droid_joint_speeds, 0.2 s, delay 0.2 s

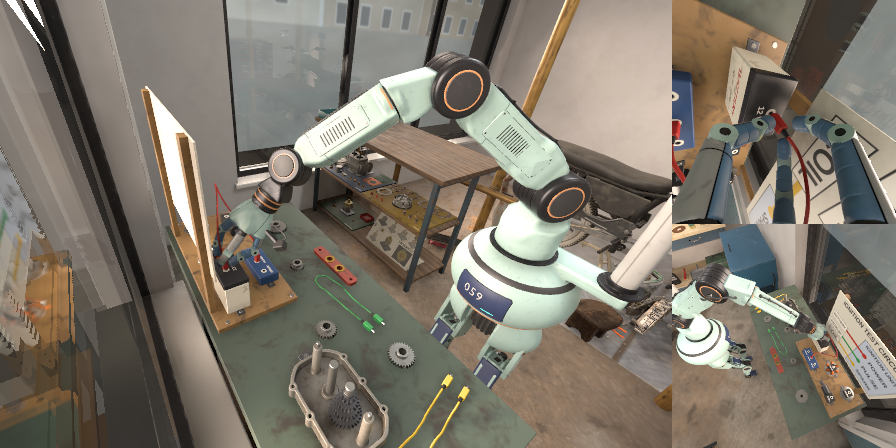R joints 30 47 78 38 20 -51, 667 -332 143, 58 -12 -80, 79 -14 60, 23, tips 0 -20 147, 17 10 147, -17 10 147. Torso joints 321. Base. Camera 818 234 613, -53 -65 -55, -81 58 9

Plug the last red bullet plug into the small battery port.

[0.02, 0.03, -0.05, 0.03, 0.06, -0.01, 0.90, 0.000, 0.024, 0.000, -0.020, -0.014, 0.000, 0.024, -0.014, 0.004, 0.000, 0.000, 0.000, 0.00]
